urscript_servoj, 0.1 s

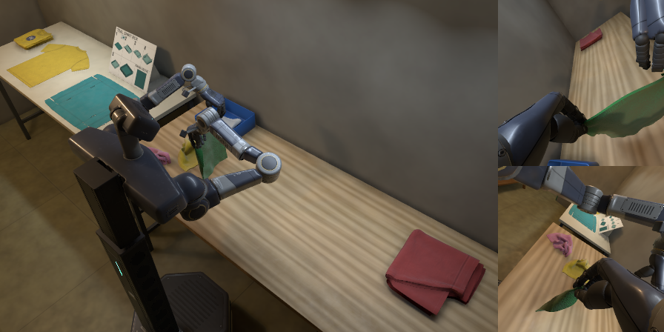R joints 18 96 -69 104 95 -73 9, 357 82 1103, 1 0 -100, 18 98 0, 0, tips 15 44 124, 24 57 127, 4 41 122, -13 47 122, -28 49 110. L joints 40 87 -59 74 99 -88 -33, 547 159 1103, 0 0 -100, -38 93 0, 0, tips 14 -41 125, 20 -52 126, 4 -52 125, -12 -47 122, -28 -49 109. Torso joints 574. Base. Camera -456 -1073 2305, 50 52 -69, 68 -73 -6
servoj([0.3075, 1.6678, -1.1975, 1.8079, 1.6511, -1.2673, 0.1557]) # right
rq_move(255) # right
set_thumb([0.015, 0.044, 0.124]) # right
set_index([0.024, 0.057, 0.127]) # right
set_middle([0.004, 0.041, 0.122]) # right
set_ring([-0.013, 0.047, 0.122]) # right
set_little([-0.028, 0.049, 0.110]) # right
servoj([0.7044, 1.5113, -1.0378, 1.2960, 1.7320, -1.5283, -0.5765]) # left
rq_move(255) # left
set_thumb([0.014, -0.041, 0.125]) # left
set_index([0.020, -0.052, 0.126]) # left
set_middle([0.004, -0.052, 0.125]) # left
set_ring([-0.012, -0.047, 0.122]) # left
set_little([-0.028, -0.049, 0.109]) # left
set_torso([0.574])
set_base([0.000, 0.000, 0.0000])

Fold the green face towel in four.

servoj([0.3127, 1.7036, -1.2134, 1.8595, 1.5836, -1.2606, 0.3456]) # right
set_thumb([0.020, 0.072, 0.108]) # right
set_index([0.019, 0.034, 0.118]) # right
set_middle([0.005, 0.039, 0.121]) # right
set_little([-0.028, 0.050, 0.110]) # right
servoj([0.7036, 1.5116, -1.0377, 1.2933, 1.7316, -1.5285, -0.5787]) # left
rq_move(254) # left
set_thumb([0.019, -0.075, 0.108]) # left
set_index([0.019, -0.033, 0.117]) # left
set_middle([0.005, -0.042, 0.120]) # left
set_little([-0.027, -0.049, 0.109]) # left
set_base([0.000, 0.000, -0.0001])
